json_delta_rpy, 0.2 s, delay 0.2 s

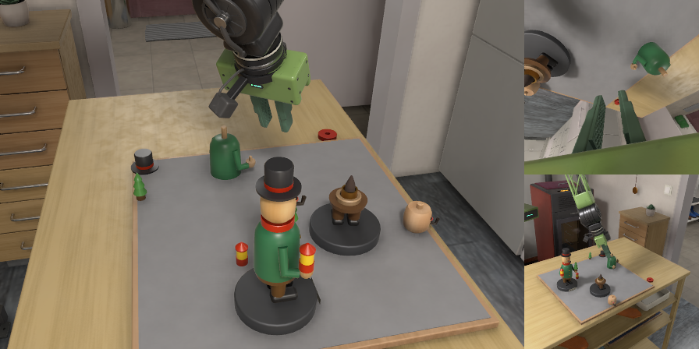R 943 -27 960, 36 23 -91, -53 85 0, 23. Camera 576 -571 1319, 44 70 -56, 85 -53 0

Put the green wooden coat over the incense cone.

{"arm": {"position": {"x": -10.6, "y": 32.3, "z": -4.8}, "rotation": {"roll": 0.2, "pitch": -0.2, "yaw": 0.2}}}
